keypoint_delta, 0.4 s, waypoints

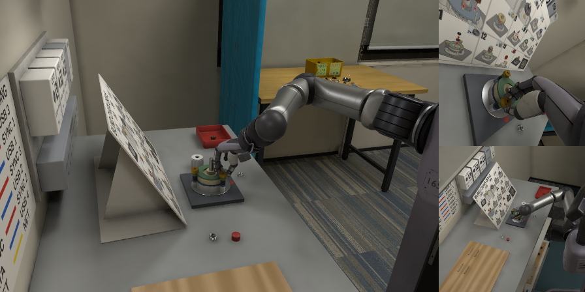R 28 474 825, -10 99 7, -76 -12 64, 6, tips 5 31 103, 20 50 106, 5 49 104, -8 36 47. Base. Camera 546, 2 43 90, 100 -4 0

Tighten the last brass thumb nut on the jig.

R499498497495500506506501501t510521492i498489496m500492496r500500500 B500500500
